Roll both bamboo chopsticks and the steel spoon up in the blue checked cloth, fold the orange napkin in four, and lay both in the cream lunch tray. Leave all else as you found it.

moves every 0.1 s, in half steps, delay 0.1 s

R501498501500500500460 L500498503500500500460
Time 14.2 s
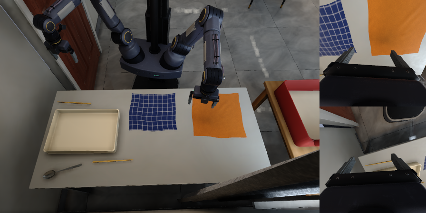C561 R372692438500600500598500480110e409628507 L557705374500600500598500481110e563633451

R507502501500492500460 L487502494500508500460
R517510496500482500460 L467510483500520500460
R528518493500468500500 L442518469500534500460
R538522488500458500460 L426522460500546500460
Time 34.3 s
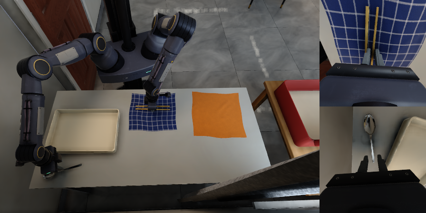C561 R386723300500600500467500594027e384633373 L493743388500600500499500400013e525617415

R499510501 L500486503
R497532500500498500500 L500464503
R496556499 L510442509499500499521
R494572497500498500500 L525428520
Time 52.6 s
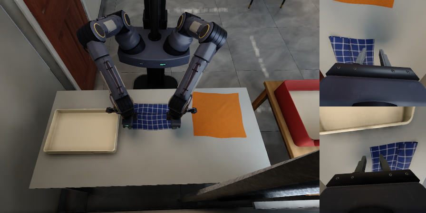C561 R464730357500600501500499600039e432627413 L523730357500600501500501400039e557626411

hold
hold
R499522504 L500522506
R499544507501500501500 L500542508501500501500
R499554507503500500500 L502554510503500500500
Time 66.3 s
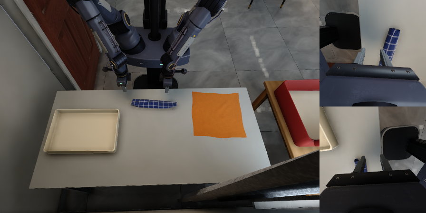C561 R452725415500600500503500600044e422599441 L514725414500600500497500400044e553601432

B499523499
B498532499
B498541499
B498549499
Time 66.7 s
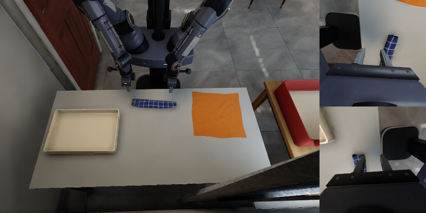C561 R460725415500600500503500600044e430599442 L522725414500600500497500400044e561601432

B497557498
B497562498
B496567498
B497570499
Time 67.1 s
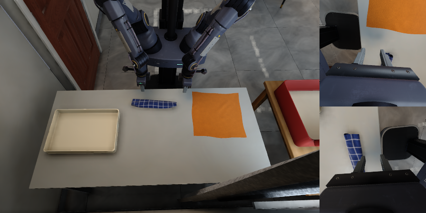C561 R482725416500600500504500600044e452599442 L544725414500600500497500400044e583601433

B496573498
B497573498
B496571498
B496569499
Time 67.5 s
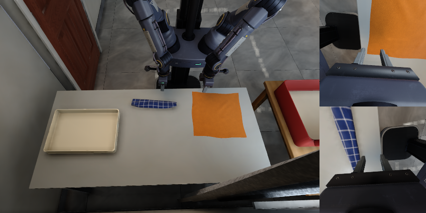C561 R512725417500600500504500600044e481599443 L574725415500600500496500400044e613601433

B496567498
B497563498
B498556499
B498550499
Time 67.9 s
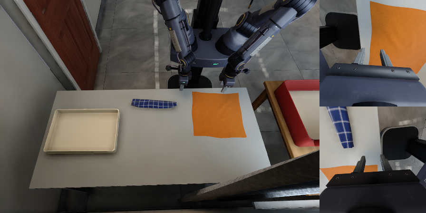C561 R540725418500600500505500600044e509599444 L602725415500600500496500400044e641601433

B498543499
B498534499
B498525499
B499516499
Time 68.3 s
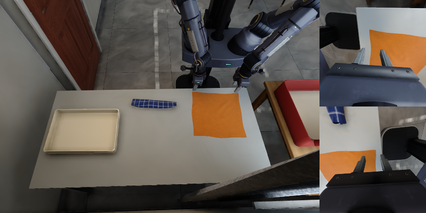C561 R558725418500600500505500600044e527599445 L620725415500600500495500400044e659601433

hold
hold
hold
hold
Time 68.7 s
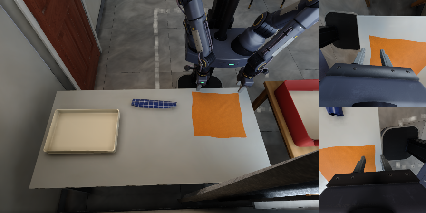C561 R561725418500600500505500600044e531599445 L623725415500600500495500400044e663601433

hold
R501518501 L503518503
R503538500 L504538501
R506554500497500500500 L507556501497500500500
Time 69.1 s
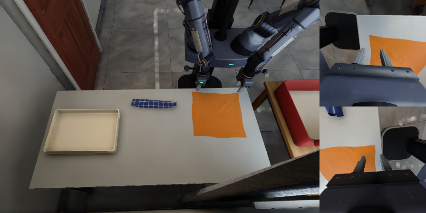C561 R561726418500600500505500600044e532600444 L623726415500600500495500400044e662601432

R506562500 L507564501
R504554501497500500500 L507554504497502500500
R503542500 L506542503
R501532501 L501532501
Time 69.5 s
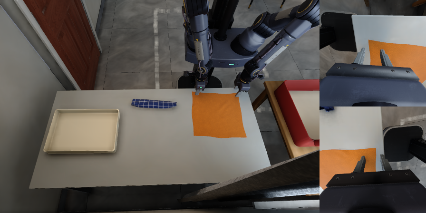C561 R562738418500600499505501600044e540606433 L625738415500600499495499400044e653607425

R500528503 L499528501
R500516503 L499516501
R501504501500500500490 L501506501500500500489
R500504497 L501504499
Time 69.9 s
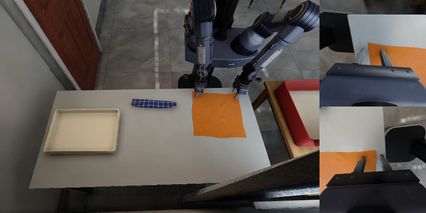C561 R562743418500600498505502600044e545609429 L625743415500600498494498400044e648610423

R500504494500500500479 L501504496500498500479
R500504494 L501504493
R501504496501500501490 L501504493500500500473
R501504493 L501504496
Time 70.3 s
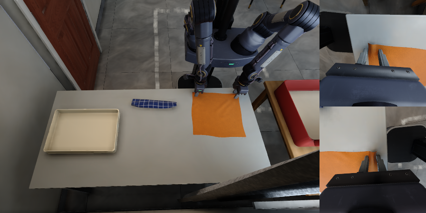C561 R562743416500600498505502600023e545609428 L625743414500600497495497400025e648610423

R500504494501500499493 L501506496503500500494
R500504492501500499493 L501506493503500500494
R498504493 L501506493
hold
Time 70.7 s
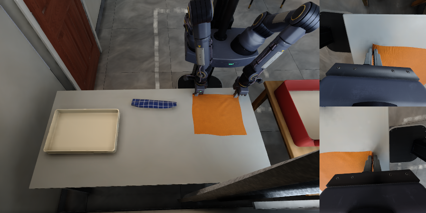C561 R562743415500600498505502600004e543610428 L625743413500600498495498400005e650611422

R500502497 L501502499
R500488497 L501488499
R500472497 L500474497
R500474500500500500495 L500474500499500501495
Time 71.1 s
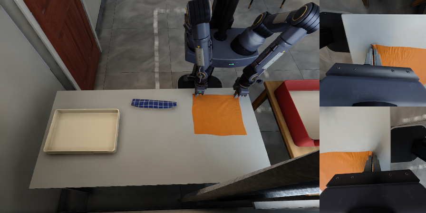C561 R562743414500600499505501600002e541610429 L625743412500600499495499400002e652611422

R500486503
L501496501500500500500
hold
hold
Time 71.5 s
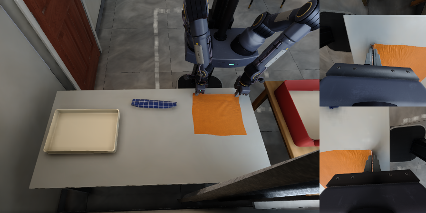C561 R562739414500600499505501600002e538608431 L625740411500600498495498400002e654609423

L500500503
hold
hold
hold
R498482485 L501482484501500499500
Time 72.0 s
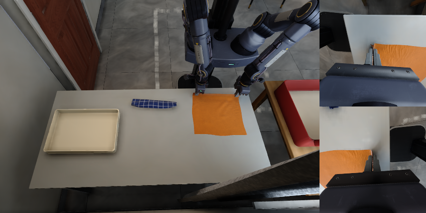C561 R562739414500600499505501600002e539608431 L625740411500600498495498400002e654609423

R497464468503500500500 L503462467503500500500
R496446448506500500500 L501446448506500500500
R494440435508500500500 L502442435507500501500
R492444425508500500500 L502444426508500500500
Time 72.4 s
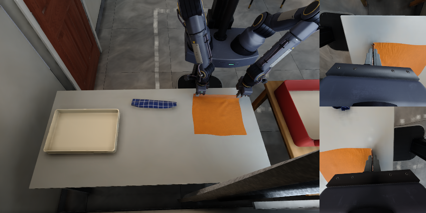C561 R562733407500600500505500600002e532607434 L625733405500600500495500400002e662608424

R492450420508500500500 L503450419508500500500
R491464417507500501500 L504464415510500498500
R491476411509500502500 L504478412508500497500
R491498408510500501500 L504498406508500497500
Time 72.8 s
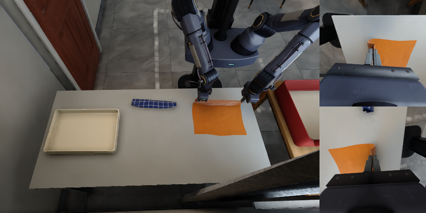C561 R561723391501600506505494600002e527610434 L624723389499600507494507400002e668611423

R490518410510502501500 L504518409508500497500
R490536416509502502500 L503536416510500498500
R490546424507500504500 L504546423507500498500
R493546442506500503500 L505546440504500498500
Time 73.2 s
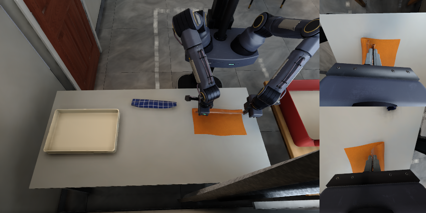C561 R560725372502599514505486599002e530622422 L623725370500599514494514401002e665624413

R492542455 L505542456503500497500
R491542465500500503500 L505542464
R490544469 L504544469
R493542472500500503500 L506542473500500497500
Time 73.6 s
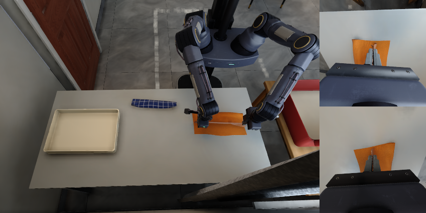C561 R559734362502599517505483598002e533635414 L623734359500598517494517402002e660637406

R493538478500500503511 L507538477500500497511
R492524488 L508524485
hold
hold
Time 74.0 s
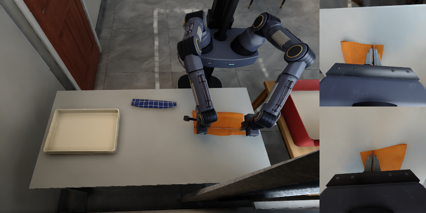C561 R559741357502598517505482598002e536643411 L623741355500598518494518402002e658645404

R493502502
L499502501
hold
hold
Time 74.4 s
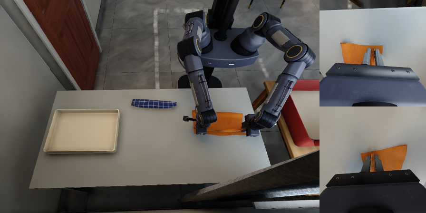C561 R558741357501599517505483598013e536643411 L623741354501598517494517402013e658645404

hold
hold
R505494480494500500500 L493492481494500500500
R511482461486502501533 L491482465486500501540
R519456466483510501500 L497454479483500501540
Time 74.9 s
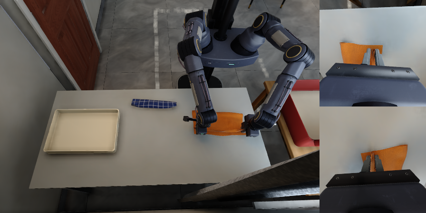C561 R558741355501599516505484599013e536643411 L623741353501599516494516401013e657645404

R532436486483520501500 L508430512483500501540
R554446503487536502500 L520434558489500501540
R573474512493548502500 L530456592494498500540
R580494513499554501500 L537472606497498500534
